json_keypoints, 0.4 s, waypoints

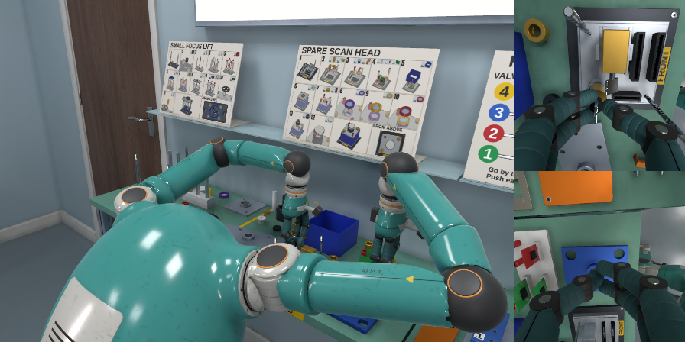R 352 -351 154, 1 0 -100, -100 3 -1, 0, tips 0 -4 145, 12 5 146, -12 5 146. L 409 -68 89, 2 1 -100, -100 5 -2, 4, tips 0 11 145, 12 -10 147, -12 -10 147. Base. Camera -410 -595 651, 73 59 -34, 63 -77 0
{"right": {"points": [351.0, -351.4, 273.7, 362.0, -351.2, 153.8, 342.0, -350.7, 153.7], "thumb": [0.0, -3.9, 144.9], "index": [11.5, 4.7, 146.3], "middle": [-11.5, 5.4, 146.3]}, "left": {"points": [406.7, -68.2, 209.2, 396.7, -67.0, 89.0, 420.5, -68.2, 89.4], "thumb": [0.0, 10.9, 145.3], "index": [11.5, -10.1, 146.9], "middle": [-11.5, -10.0, 147.2]}, "base": [0.0, 0.0, 0.000]}

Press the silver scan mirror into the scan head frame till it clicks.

{"right": {"points": [351.3, -351.6, 273.8, 362.3, -351.4, 153.9, 342.1, -350.8, 153.7], "thumb": [0.0, -2.5, 144.2], "index": [11.5, 3.6, 146.1], "middle": [-11.5, 4.0, 145.8]}, "left": {"points": [406.8, -68.2, 202.8, 398.6, -67.0, 82.7, 418.6, -68.1, 83.0], "thumb": [0.0, 7.3, 144.1], "index": [11.5, -5.4, 145.2], "middle": [-11.5, -7.8, 146.5]}, "base": [-0.1, 0.1, 0.000]}
